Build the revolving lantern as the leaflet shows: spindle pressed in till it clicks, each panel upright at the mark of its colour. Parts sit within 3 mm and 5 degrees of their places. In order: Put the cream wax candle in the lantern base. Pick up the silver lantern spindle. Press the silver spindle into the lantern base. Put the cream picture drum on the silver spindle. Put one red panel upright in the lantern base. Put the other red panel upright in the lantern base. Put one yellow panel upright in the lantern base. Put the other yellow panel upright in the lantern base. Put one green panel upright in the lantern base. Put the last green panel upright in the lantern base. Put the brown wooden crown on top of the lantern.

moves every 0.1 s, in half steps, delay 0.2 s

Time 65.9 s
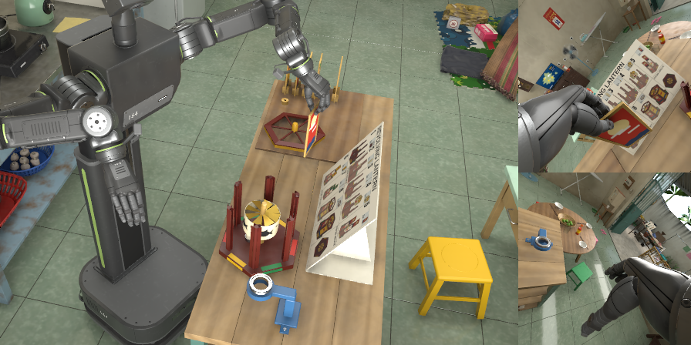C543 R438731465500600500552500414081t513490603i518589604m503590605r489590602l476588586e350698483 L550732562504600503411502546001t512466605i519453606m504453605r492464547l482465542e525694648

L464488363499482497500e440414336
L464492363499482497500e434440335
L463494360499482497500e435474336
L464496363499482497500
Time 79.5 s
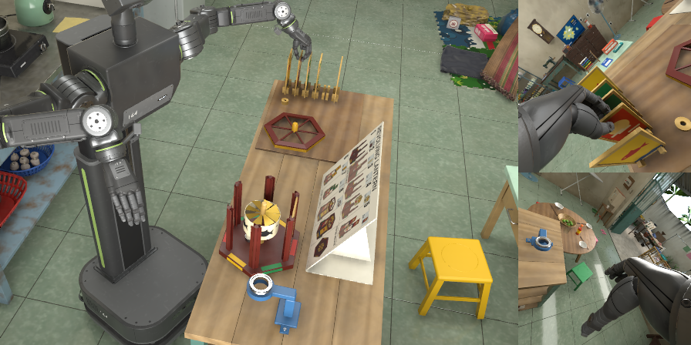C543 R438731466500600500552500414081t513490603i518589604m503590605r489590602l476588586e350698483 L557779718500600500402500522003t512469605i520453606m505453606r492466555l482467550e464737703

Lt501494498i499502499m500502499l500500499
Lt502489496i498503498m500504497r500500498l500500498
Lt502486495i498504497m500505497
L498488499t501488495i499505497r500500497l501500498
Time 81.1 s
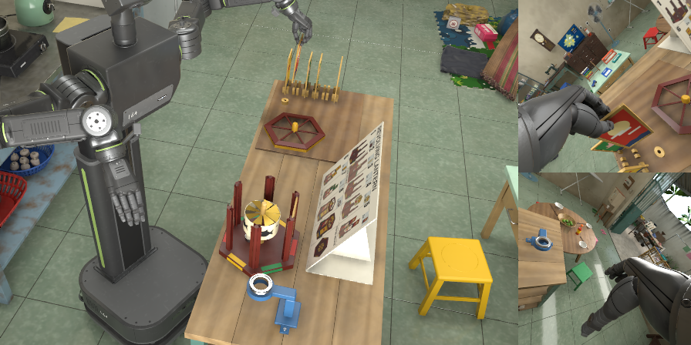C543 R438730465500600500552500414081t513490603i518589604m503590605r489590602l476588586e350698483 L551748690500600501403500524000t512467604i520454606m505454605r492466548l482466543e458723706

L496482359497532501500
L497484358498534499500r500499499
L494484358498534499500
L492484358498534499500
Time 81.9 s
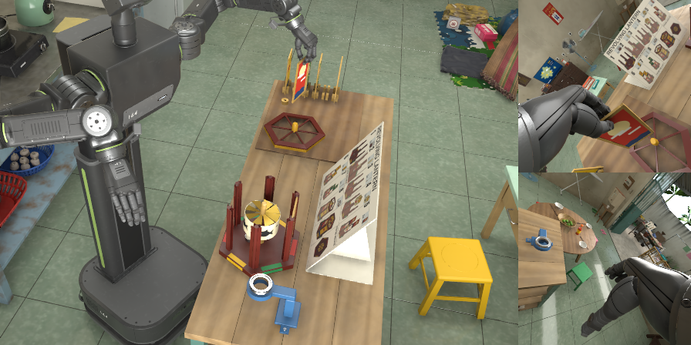C543 R438731465500600500552500414081t513490603i518589604m503590605r489590602l476588586e350698483 L550740641502600501418501558000t512467604i520454606m505454605r492465547l482465543e477715703

L478482363498536499500e594498455
L471482362498534499500
L468482365499532497500
L463482365499528497500
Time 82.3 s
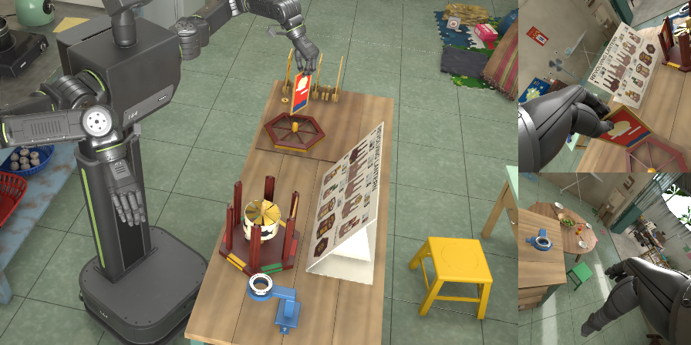C543 R438731465500600500552500414081t513490603i518589604m503590605r489590602l476588586e350698483 L548738621503600501430501571000t512467604i520454606m505454605r492465547l482465543e488715698

L458484366
L453484368498506499500
L450482369499492497500
L445482369499480497500e588472382
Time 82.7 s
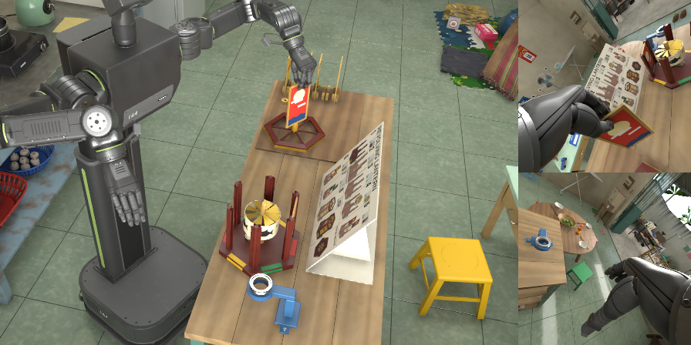C543 R438731465500600500552500414081t513490603i518589604m503590605r489590602l476588586e350698483 L542735599504600501440501580000t512467604i520454606m505454605r492465547l482465543e504715687

L440482370499472497500e574430378
L436480373499468497500e554390373
L435480379500466496500e532364368
L433482383500464496500e512358354
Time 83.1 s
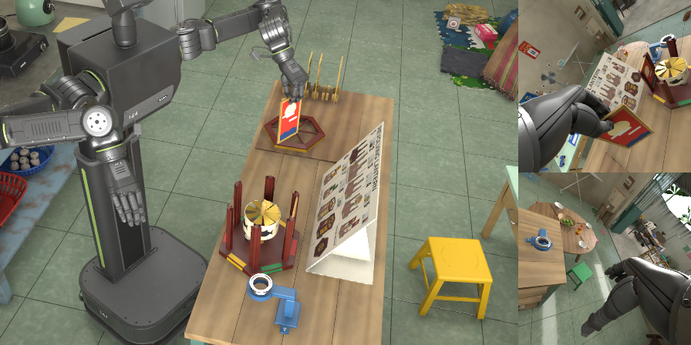C543 R438731465500600500552500414081t513490603i518589604m503590605r489590602l476588586e350698483 L534733577504600502432502574000t512467604i520454606m505454605r492465547l482465543e519711669

L430484385500464496500e492360346
L425488385499464497500e469366338
L423492384499466497500e444372334
L421496385499466497500e419382332
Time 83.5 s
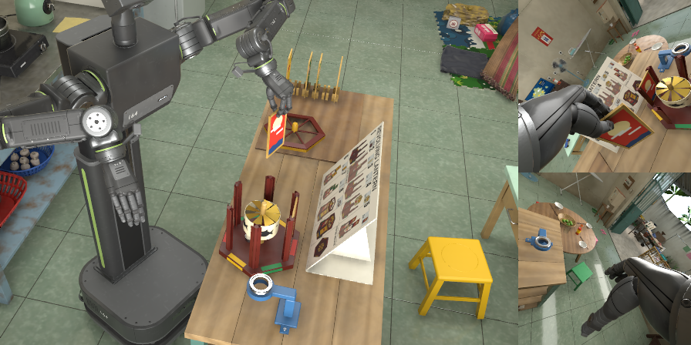C543 R438731465500600500552500414081t513490603i518589604m503590605r489590602l476588586e350698483 L521730554505600504418502557000t512467604i520454606m505454605r492465547l482465543e522683639

L418496386499466497500e397394336
L414498389499466497500e376410341
L416498390499466497500e362430347
L420500399499470497500e370458365
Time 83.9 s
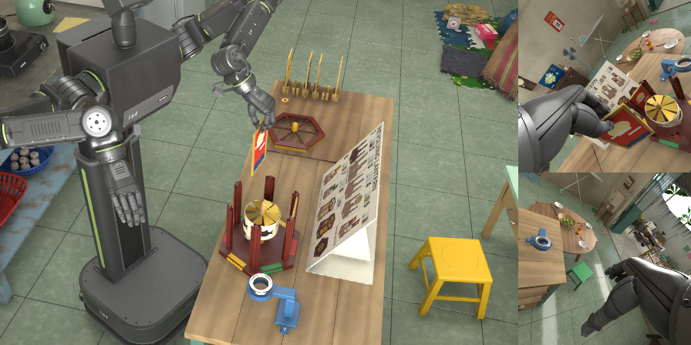C543 R438731465500600500552501414081t513490603i518589604m503590605r489590602l476588586e350698483 L510730537506600505409503542000t512467604i520454606m505454605r492465547l482465543e513669618

L432500416499474497500e403488389
L449504439498482499500e448514418
L468508462497488501500e484524446
L483512482e499522468
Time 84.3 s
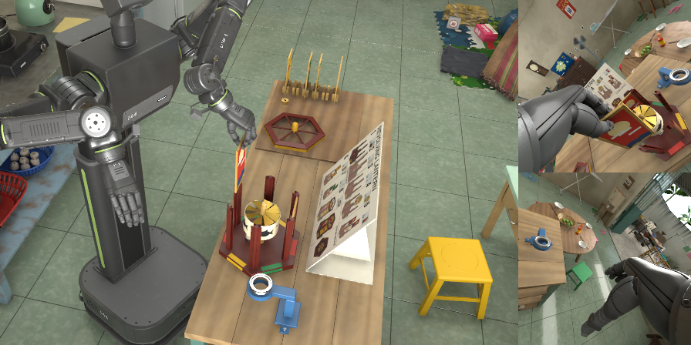C543 R437731465500600501552501414081t513490603i518589604m503590605r489590602l476588586e350698483 L497730519506600507403504525000t512467604i520454606m505454605r492465547l482465543e490660592

L492510494e503516481
L496506500498500499500
hold
hold
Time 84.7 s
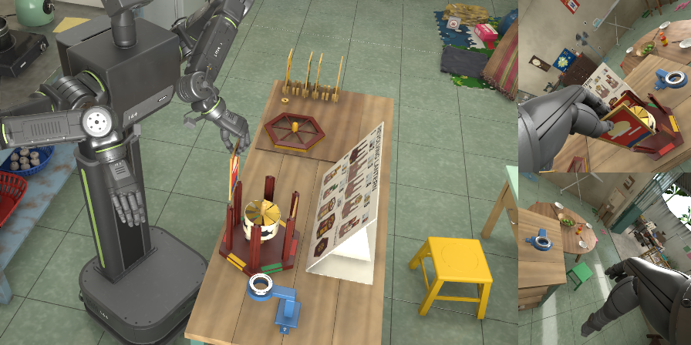C543 R438731465500600501552501414081t513490603i518589604m503590605r489590602l476588586e350698483 L495731516505600506402504522000t512467604i520454606m505454605r492465547l482465543e490663589

hold
hold
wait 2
L499498506
hold
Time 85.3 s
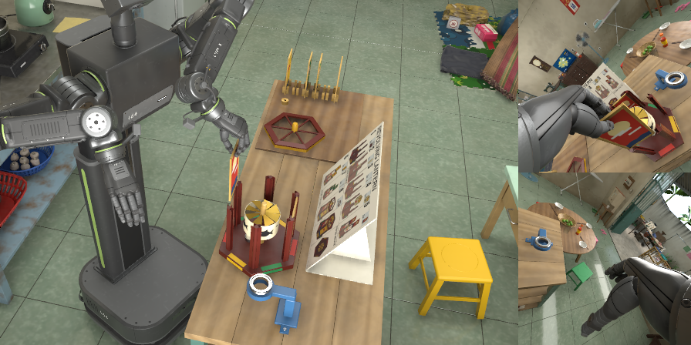C543 R438731465500600501552501414081t513490603i518589604m503590605r489590602l476588586e350698483 L495732516506600506403505522000t512467604i520454606m505454605r492465547l482465543e490663588

L501498507i498507497m500505498r500499500
hold
hold
hold
L499502502500494500500
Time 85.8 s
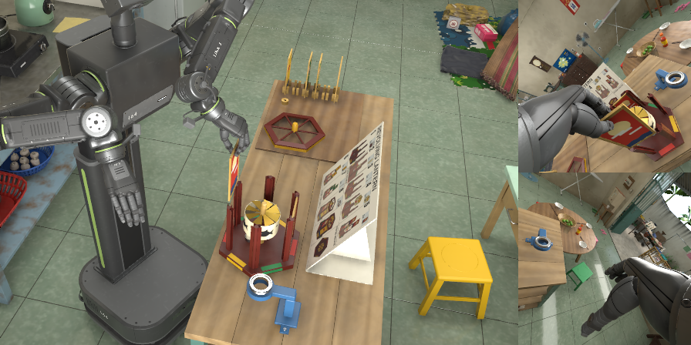C543 R438731465500600501552501414081t513490603i518589604m503590605r489590602l476588586e350698483 L495732517506600506403505522000t512467604i519455605m506454606r492464547l482465543e491663589

L498504499500490500500
hold
L500502500500494500500
hold
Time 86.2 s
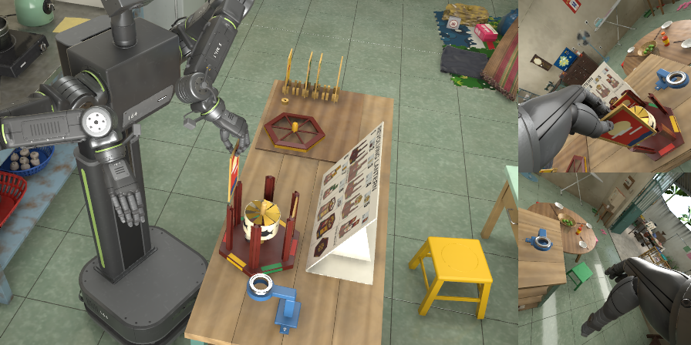C543 R438731465500600501552501414081t513490603i518589604m503590605r489590602l476588586e350698483 L495732517506600506402505519000t512467604i519455605m506454606r492464547l482465543e490663587

L501500503
hold
hold
hold
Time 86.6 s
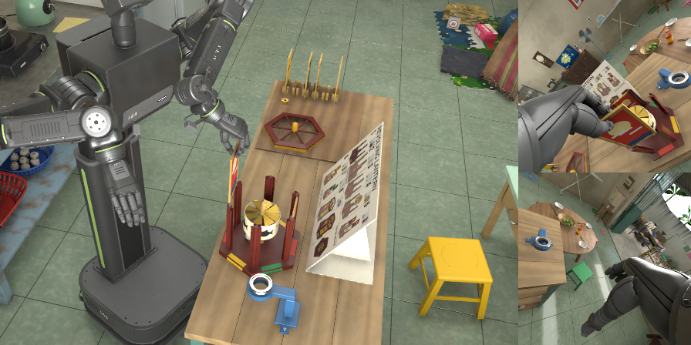C543 R438731465500600501552501414081t513490603i518589604m503590605r489590602l476588586e350698483 L495732516506600506402505517000t512467604i519455605m506454606r492464547l482465543e490664587

L500500504500498500500
L502502505
L502506505
L501510503
L499514497
L497516496
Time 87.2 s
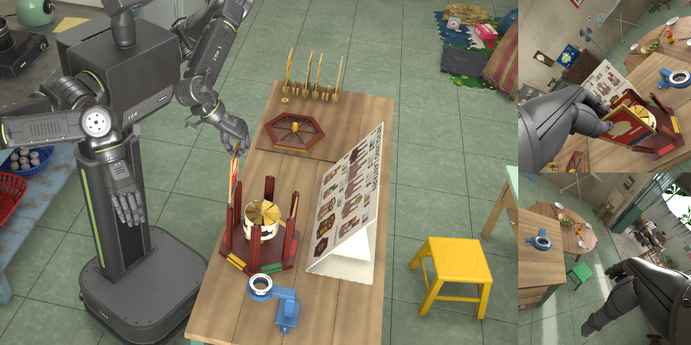C543 R438731465500600501552501414081t513490603i518589604m503590605r489590602l476588586e350698483 L496733516506600507401505516000t512467604i519455605m506454606r492464547l482465543e490664587

L499518502496498500500
L501516512493498501500e516508504
L501510514
hold
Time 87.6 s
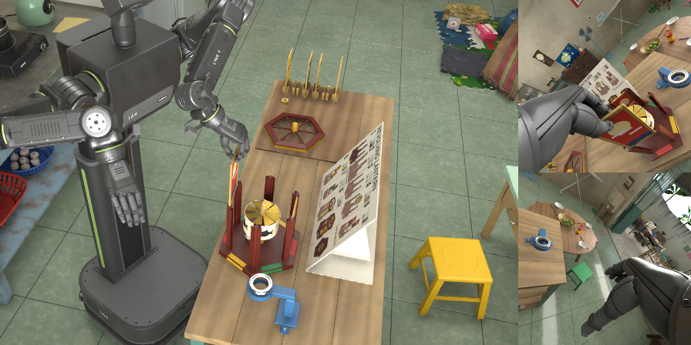C543 R438731465500600501552501414081t513490603i518589604m503590605r489590602l476588586e350698483 L495736516506600505401505515000t512467604i519455605m506454606r492464547l482465543e491665586

L501502507
L500500504i499506497m499506497
hold
hold
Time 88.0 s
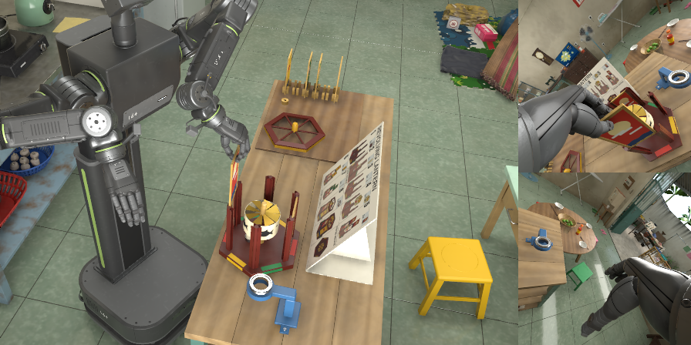C543 R438731465500600501552501414081t513490603i518589604m503590605r489590602l476588586e350698483 L496737517505600504401505515000t512467604i519455605m505454606r492464547l482465543e492666586

L497516510496500498500
L494538515492500498500
L494572515e527538483
L496600512495502497500e542566468
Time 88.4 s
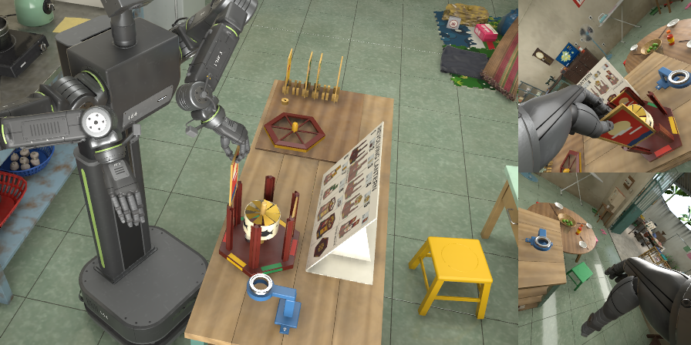C543 R438731465500600501552501414081t513490603i518589604m503590605r489590602l476588586e350698483 L495739517506600503401505515000t512467604i520455605m505454605r492464547l482465543e492666586

L499620506e550592457
L500630504498500499500e544598456
L498628504e534598457
L498618504e522590462
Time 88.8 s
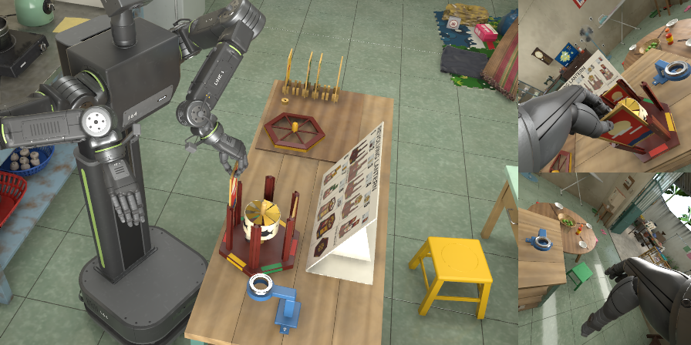C543 R438731465500600501552500414081t513490603i518589604m503590605r489590602l476588586e350698483 L495755518507600500401507515000t512467604i520455605m505454605r492464547l482465543e498674583

L498592504e515572472
L498562504e509548482
L498536504e506530489
L498520504
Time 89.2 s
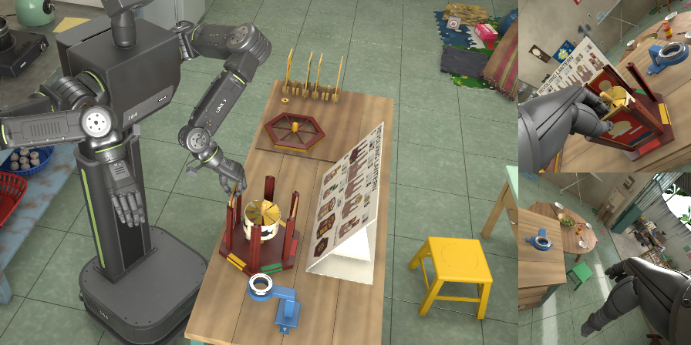C543 R438731465500600501552501414081t513490603i518589604m503590605r489590602l476588586e350698483 L495774518507600500401507515000t512467604i520455605m505454605r492464547l482465543e503691576

hold
hold
hold
hold
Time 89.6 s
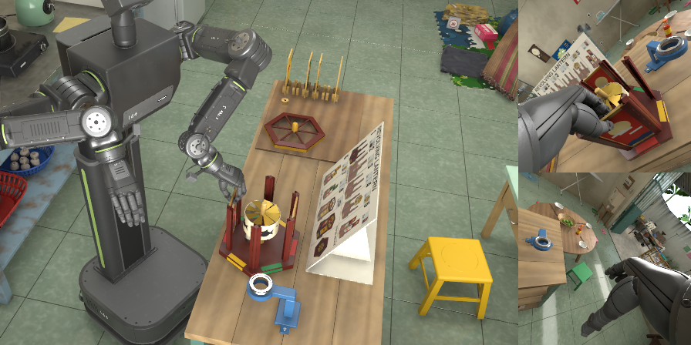C543 R438731465500600501552501414081t513490603i518589604m503590605r489590602l476588586e350698483 L495777518507600500401507515001t512467604i520454605m505453605r492464547l482465543e503693575

Lt501494498i500503499m500503498
Lt500501500i500501500m500501500
L501496503i500499500m500499500
L501490503t500502500i499498500m500499500
L500470504t500502500i500498500m500498500e496480507
L504450509500502500500t500502500i500497500m500497500e498462517
L527438530500508500500t501506500i500494500m500493500r500501503l500501503e506434544
L555438559503516499500i500494500e520422572
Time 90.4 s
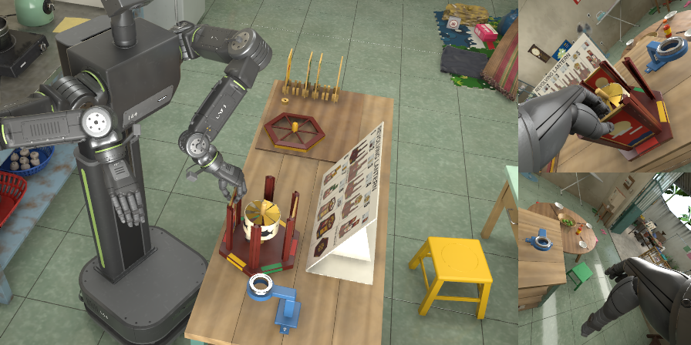C543 R438731465500600501552501414081t513490603i518589604m503590605r489590602l476588586e350698483 L495774518507600500401507515006t512470604i520452605m505451606r492464547l482465543e503690576

L580454584504522500500m500497500r500503504l501502503e540430599
L593472597506528501500r500501504l500501504e554452615
L597488604506530501500r500500504e565476625
L597496606507530499500l500500503e568496636
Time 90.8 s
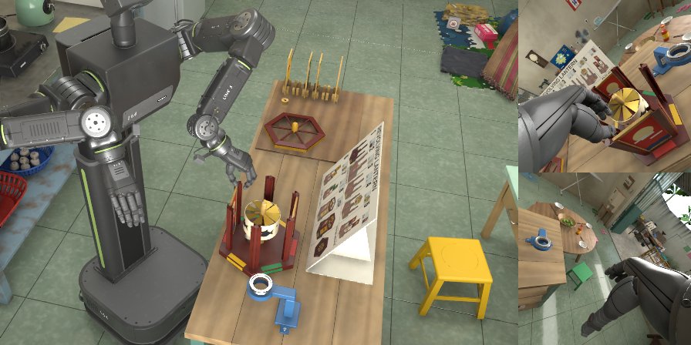C543 R438731465500600501552501414081t513490603i518589604m503590605r489590602l476588586e350698483 L504765527507600500403507524017t512475604i520446605m505445606r492466551l482467546e508678590

L596498608505530498500r500500502e571516651
L594500609505530498500e572544670
L593500611505530498500e565570684
L593500611505530498500r500500501e549590694
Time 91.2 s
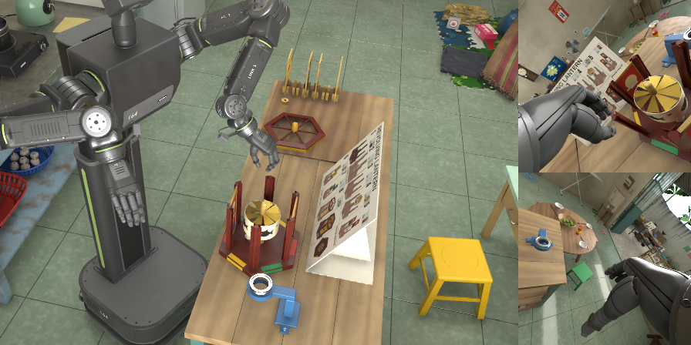C543 R438731465500600501552501414081t513490603i518589604m503590605r489590602l476588586e350698483 L518765542507600502408506539017t513476604i520446605m505446606r492466554l482467549e517678608

L592500612505530498500e526602698
L591500614504530497500e500608691
L589500618504530497500e476608680
L586500619505530496500e458604664
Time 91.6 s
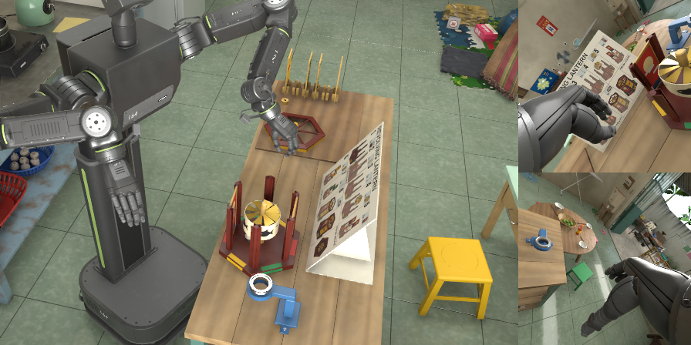C543 R438731465500600501552501414081t513490603i518589604m503590605r489590602l476588586e350698483 L535765562508600504418504556017t513476604i520446605m505446606r492466556l482467550e525695647

L585500620505530496500e443592644
L582500623506530494500e435578622
L579498624506530494500
L575498626505526496500
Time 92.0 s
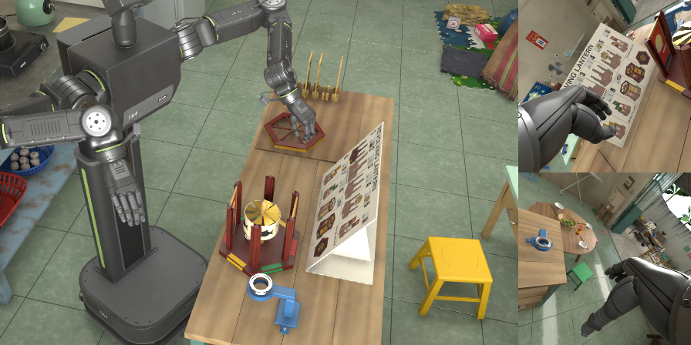C543 R438731465500600501552500414081t513490603i518589604m503590605r489590602l476588586e350698483 L549765581510599504429504570017t513476604i520446605m505446606r492466556l482467550e517711673

L571498626505518496500
L568498627505508496500
L566498628506494497500
L563500629506484497500
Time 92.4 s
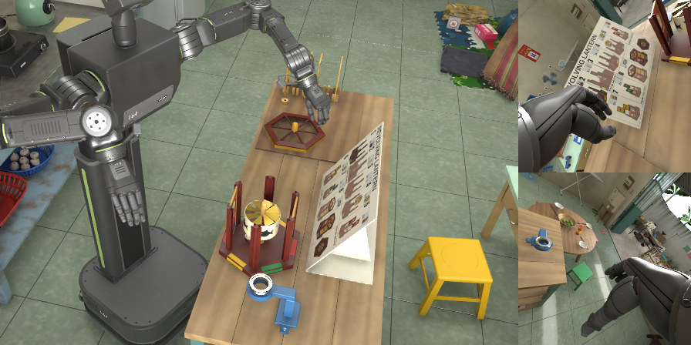C543 R438731465500600501552501414081t513490603i518589604m503590605r489590602l476588586e350698483 L562764602513599505439504579017t513476604i520446605m505446606r492466556l482467550e506719686

L559500631506476497500
L555498631506472497500
L551498634506470497500
L548498635506470497500e470520518
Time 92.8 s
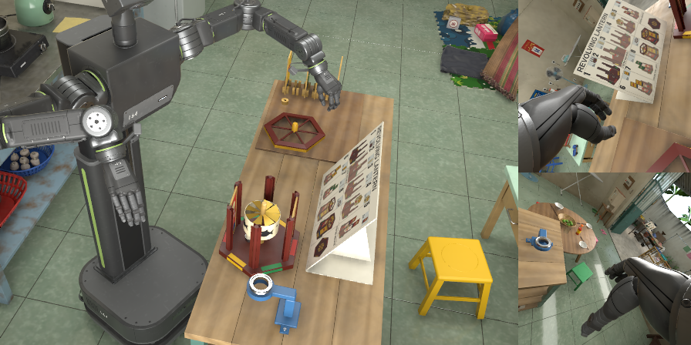C543 R438731465500600501552501414081t513490603i518589604m503590605r489590602l476588586e350698483 L571765620514599508434503575017t513476604i520446605m505446606r492466556l482467550e501723690

L547498634506470497500e471520516
L544498634506472497500e478520511
L543500636508472498500
L540498637508472498500
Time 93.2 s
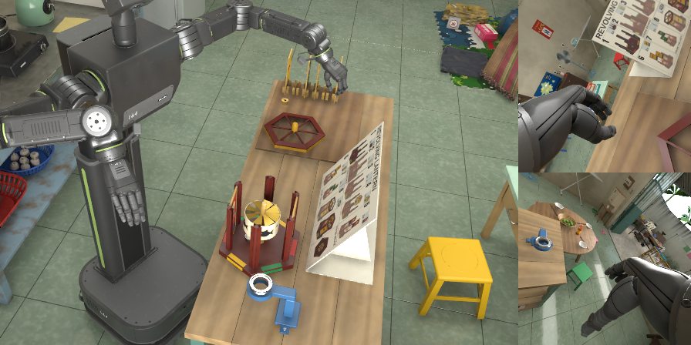C543 R438731465500600500552500414081t513490603i518589604m503590605r489590602l476588586e350698483 L580764643513598513423502563017t513476604i520446605m505446606r492466556l482467550e495726694

L537498638508470498500
L536498637508470498500
L535496639508470498500
L533496638507470499500e510496494
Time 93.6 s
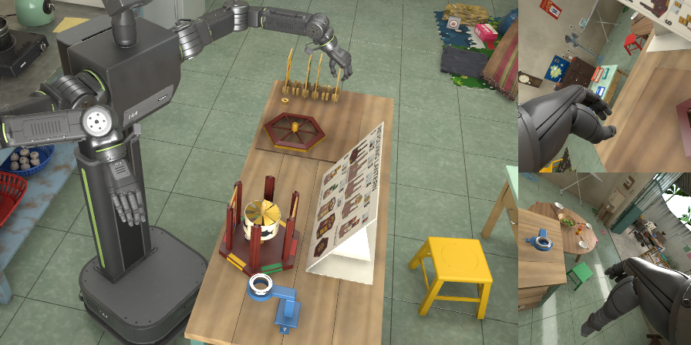C543 R438731465500600501552500414081t513490603i518589604m503590605r489590602l476588586e350698483 L586765665512598518414501550017t513476604i520446605m505446606r492466556l482467550e492727695

L533498638505472498500e515498490
L530500634505472498500
L526500618507476499500
L522502595507480499500
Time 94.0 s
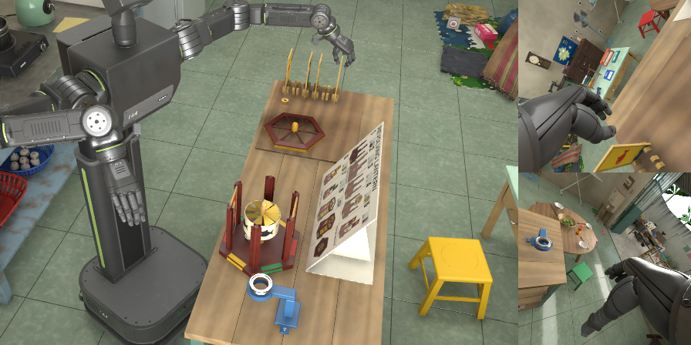C543 R438731465500600500552500414081t513490603i518589604m503590605r489590602l476588586e350698483 L592765691508597522406500534017t513476604i520446605m505446606r492466556l482467550e494726694

L514506564505486498500
L508510536
L503510515
L500506504503498499500
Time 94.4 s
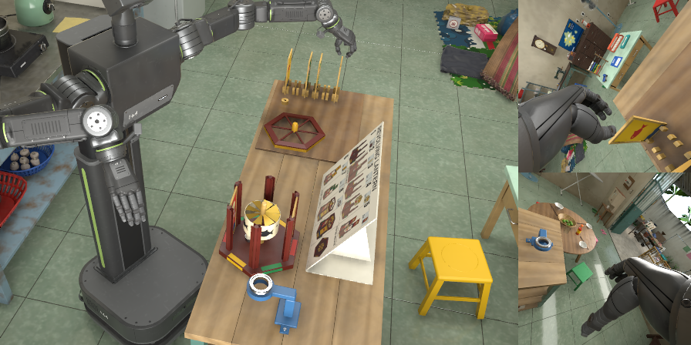C543 R438731465500600500552500414081t513490603i518589604m503590605r489590602l476588586e350698483 L596766706506597525403500524017t513476604i520446605m505446606r492466556l482467550e498724692

hold
hold
L498498499
hold
